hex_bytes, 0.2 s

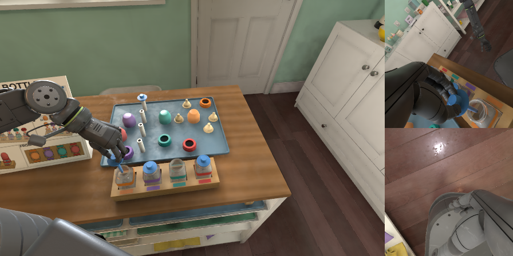R 274 964 -49, -46 56 69, 22 83 -52, 81, tips 13 -10 103, 18 89 104, 3 90 105, -11 90 102, -24 88 86. L -208 426 281, 2 100 2, -98 2 21, 13, tips 13 -25 104, 20 -51 105, 5 -49 105, -8 -36 47, -18 -35 43. Base. Head 22 48. Camera 1366, 0 74 67, 100 0 0

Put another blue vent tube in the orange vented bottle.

80080080080080080000080080080080080080080080080080080080080080080080C80493580A7F97FFFE2800800800800800800800800800800800800800800800800800800800800
